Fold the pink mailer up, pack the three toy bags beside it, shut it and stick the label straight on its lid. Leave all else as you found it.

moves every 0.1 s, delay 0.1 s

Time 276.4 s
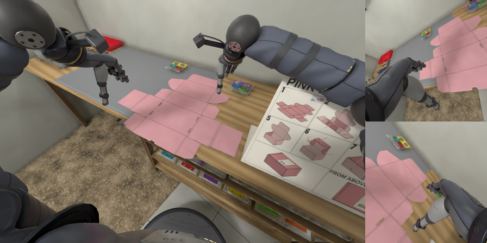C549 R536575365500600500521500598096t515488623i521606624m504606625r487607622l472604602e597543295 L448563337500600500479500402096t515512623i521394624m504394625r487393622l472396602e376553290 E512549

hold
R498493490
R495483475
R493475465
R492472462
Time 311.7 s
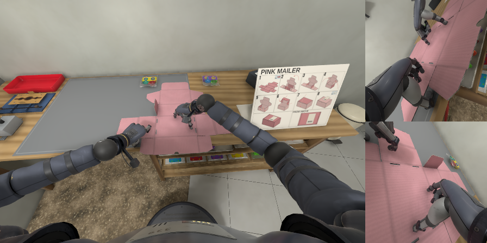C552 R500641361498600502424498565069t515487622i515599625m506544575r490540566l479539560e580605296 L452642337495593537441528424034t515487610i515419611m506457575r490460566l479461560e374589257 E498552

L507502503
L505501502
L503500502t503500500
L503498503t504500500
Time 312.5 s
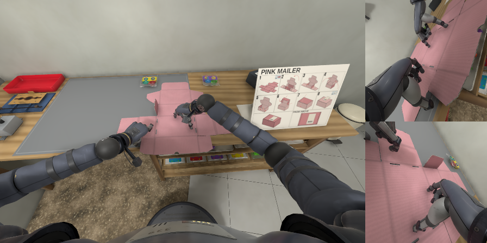C552 R500641361498600502424498565069t515487622i515599625m506544575r490540566l479539560e581605296 L455639337495593537441527424036t513489611i515419611m506457575r490460566l479461560e375588260 E498552

L514482502t506497498
L519484502t507496498
Rt501505501 L522486503
Ri502493502 L527490503t508496498
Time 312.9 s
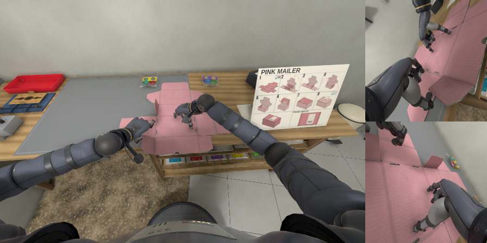C552 R500641361499600502424498565068t513487622i515599625m506544575r490540566l479539560e581605296 L459631337495593537441527424036t512489610i515419611m506457575r490460566l479461560e377589265 E498552

Rt502505501 L531496504t509496499
Rt503504501i503492502 L531504506502500497500
L528511508506500494500t507501502
Ri502493501 L522519507510499492500
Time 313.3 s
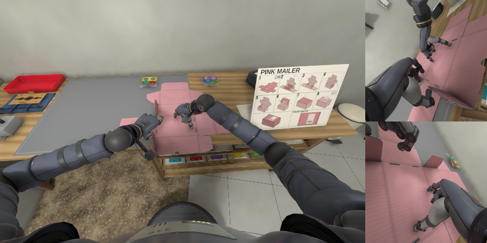C552 R500641361499600502424498565068t514488622i515599626m506544575r490540566l479539560e580605296 L470627338497592538441529425029t518482607i515419611m506457575r490460566l479461560e382594270 E498552

Rt502504500 L519519504512500491500t501502502
R500515498i501494501 L512519500509500493500t499502502
L506518500t498502502e505512488
Ri501493502 L502515502502500498500t497503501e503506494
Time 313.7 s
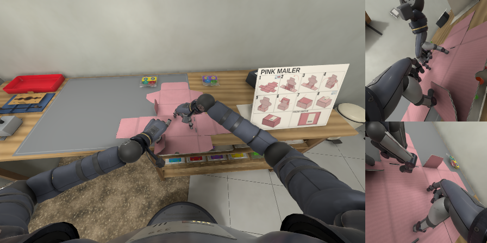C552 R500641361499600502424498565069t514487622i516599625m506544575r490540566l479539560e580604296 L478635339507586551446546430033t520486610i515419611m506457575r490460566l479461560e388605263 E498552

Rt503505501i501492502 L500513503t497502501
L497500502498500501500t497502501
L494483502496500503500t497502501
L490474503495500504500t497502500
